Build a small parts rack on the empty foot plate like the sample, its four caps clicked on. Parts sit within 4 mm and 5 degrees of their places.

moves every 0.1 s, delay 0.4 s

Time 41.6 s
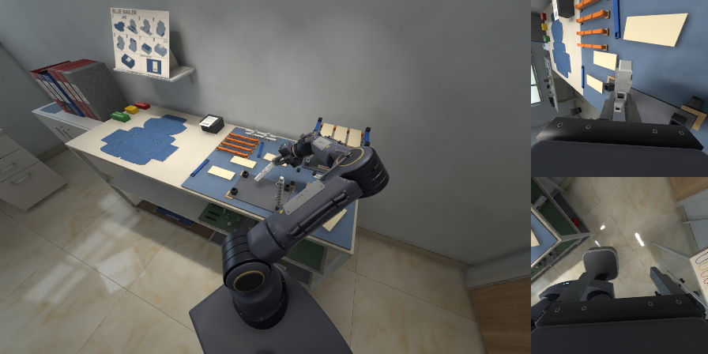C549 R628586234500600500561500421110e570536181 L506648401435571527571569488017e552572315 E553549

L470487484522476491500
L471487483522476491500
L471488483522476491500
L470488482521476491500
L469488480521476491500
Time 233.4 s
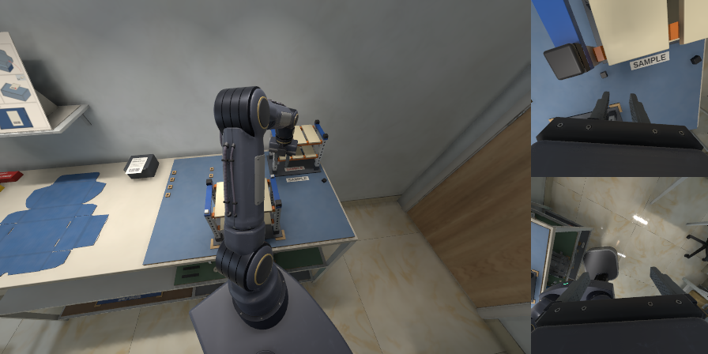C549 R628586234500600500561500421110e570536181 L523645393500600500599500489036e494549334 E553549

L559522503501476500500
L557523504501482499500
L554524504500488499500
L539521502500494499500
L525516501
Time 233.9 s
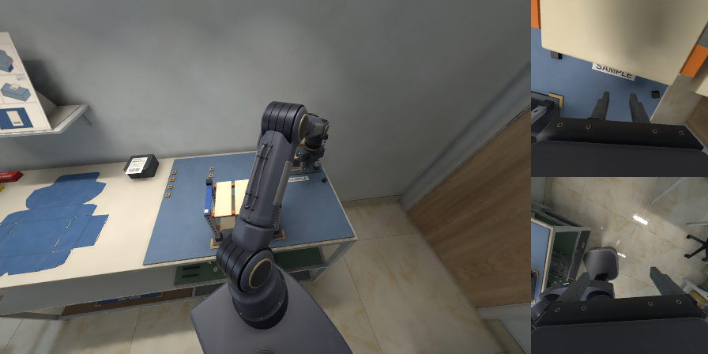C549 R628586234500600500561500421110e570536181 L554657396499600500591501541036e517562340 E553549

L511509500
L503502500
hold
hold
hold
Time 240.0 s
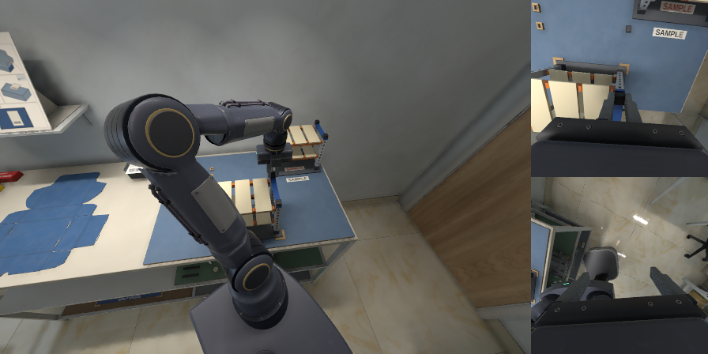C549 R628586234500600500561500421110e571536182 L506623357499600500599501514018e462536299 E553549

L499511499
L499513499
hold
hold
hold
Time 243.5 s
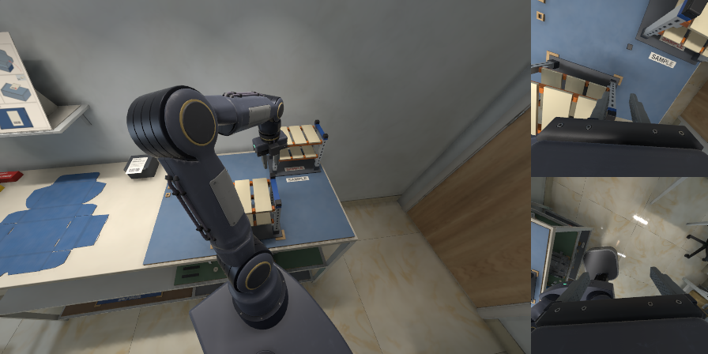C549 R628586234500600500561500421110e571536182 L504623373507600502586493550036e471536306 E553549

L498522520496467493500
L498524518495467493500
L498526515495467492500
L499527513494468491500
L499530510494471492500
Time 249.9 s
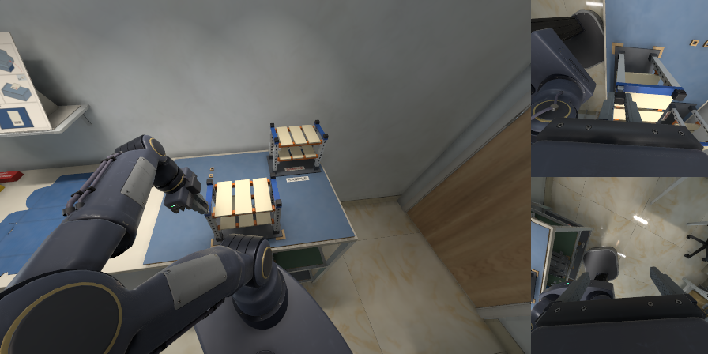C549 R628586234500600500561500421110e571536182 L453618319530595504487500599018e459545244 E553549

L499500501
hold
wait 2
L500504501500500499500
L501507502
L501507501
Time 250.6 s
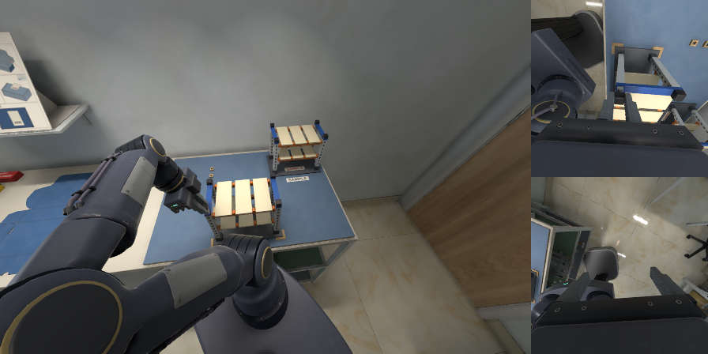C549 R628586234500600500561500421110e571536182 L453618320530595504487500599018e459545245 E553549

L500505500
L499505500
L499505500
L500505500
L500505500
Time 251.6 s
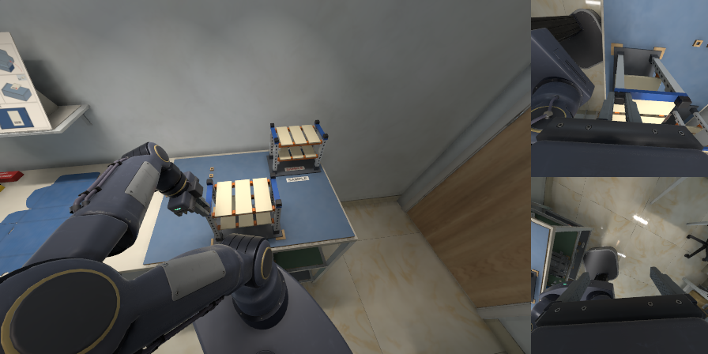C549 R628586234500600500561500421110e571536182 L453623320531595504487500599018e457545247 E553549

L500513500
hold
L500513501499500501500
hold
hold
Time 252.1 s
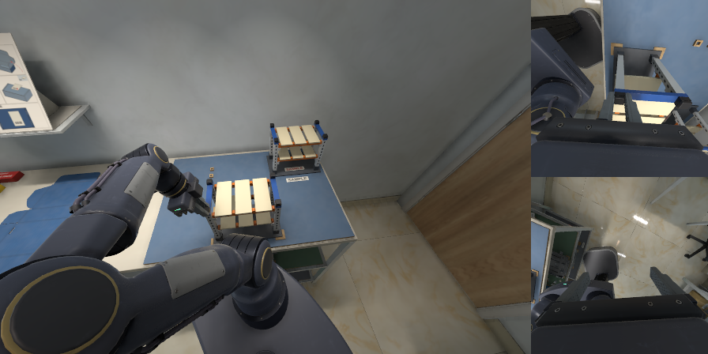C549 R628586234500600500561500421110e570536183 L453624321532595505487499599018e457545248 E553549

L501513500
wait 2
L501509500
L501506500
L501503500
L501501500
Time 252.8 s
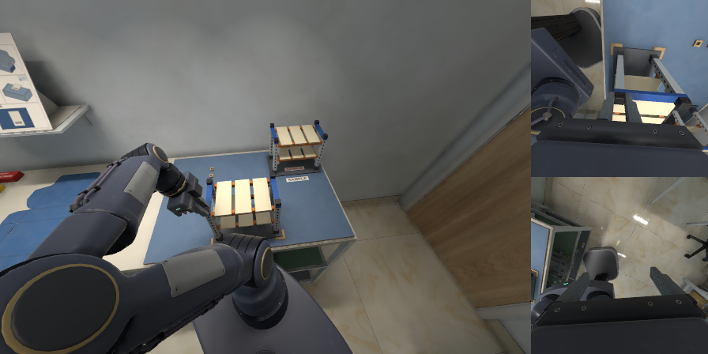C549 R628586234500600500561500421110e570536183 L453623321532595505487499599018e457545248 E553549

L500499500e498501498
L500498500
hold
L500498500
hold
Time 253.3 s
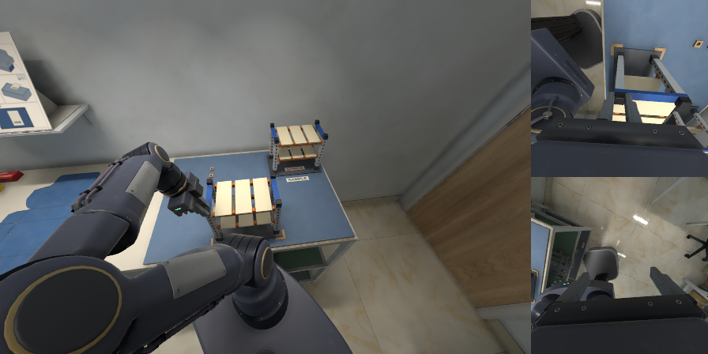C549 R628586234500600500561500421110e571536182 L453623320531595504487500599018e458545247 E553549

hold
hold
L500501500
L500502500500500500513
hold
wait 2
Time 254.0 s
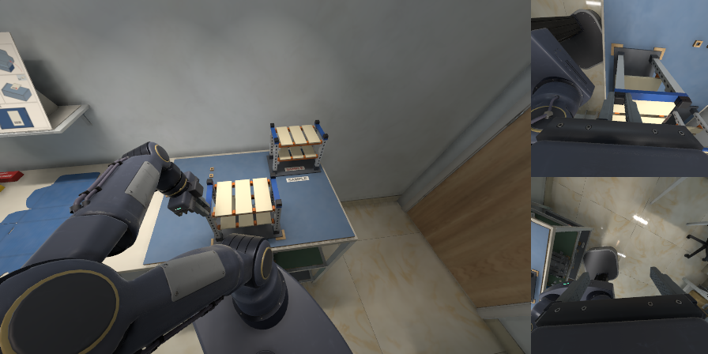C549 R628586234500600500561500421110e571536182 L453623320531595504487500599018e457545246 E553549

hold
hold
hold
hold
L499488500
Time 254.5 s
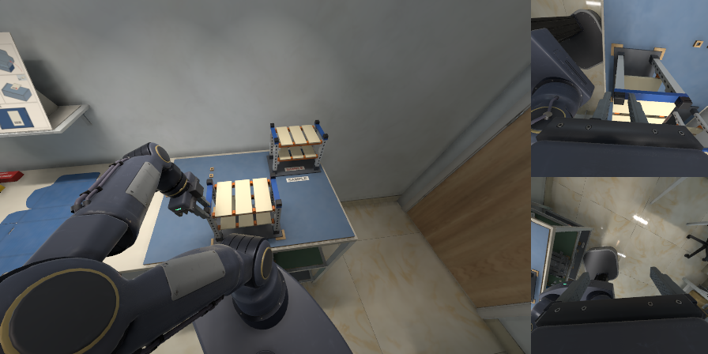C549 R628586234500600500561500421110e571536182 L453623320531595504487500599031e457545247 E553549

L497476499500500500539
L488467492
L478467485
L466467477e500508486
L461469473e497509488
L466476477
L477484484
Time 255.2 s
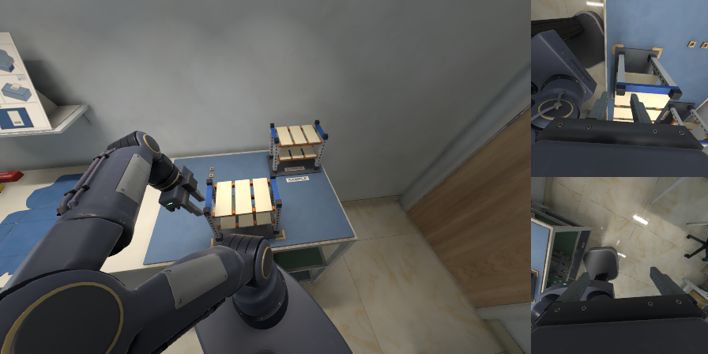C549 R628586234500600500561500421110e571536182 L449612317531595504487500599054e459546243 E553549

L488492492499500500500
L496498498
hold
L500501501500500500500
L500500500
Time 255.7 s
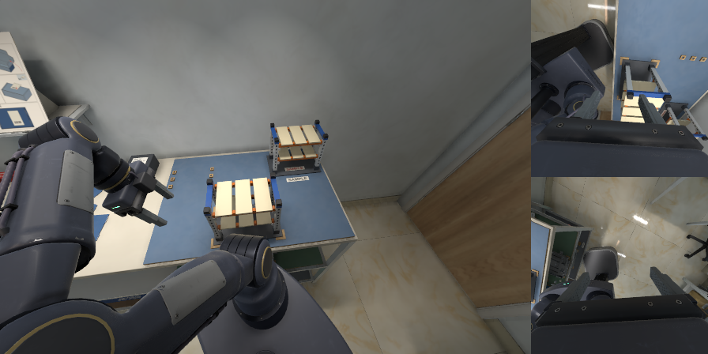C549 R628586234500600500561500421110e571536182 L435601308531595504487500599070e459548239 E553549

hold
hold
hold
hold
hold
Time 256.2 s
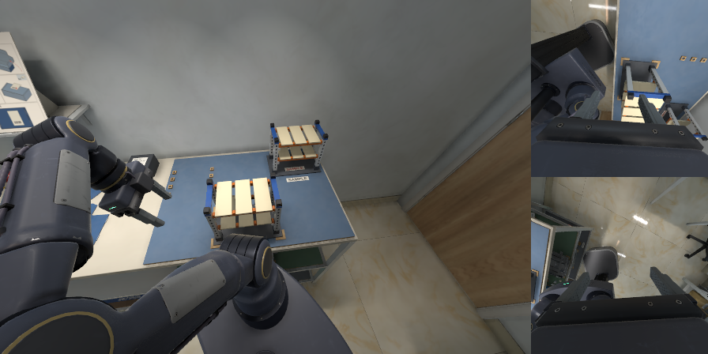C549 R628586234500600500561500421110e571536182 L435601308531595504487500599070e459548240 E553549

hold
hold
hold
hold
hold
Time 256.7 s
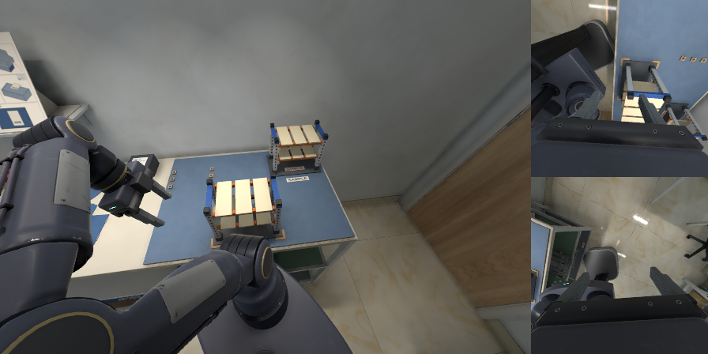C549 R628586234500600500561500421110e571536182 L435601308531595504487500599070e459548240 E553549

done
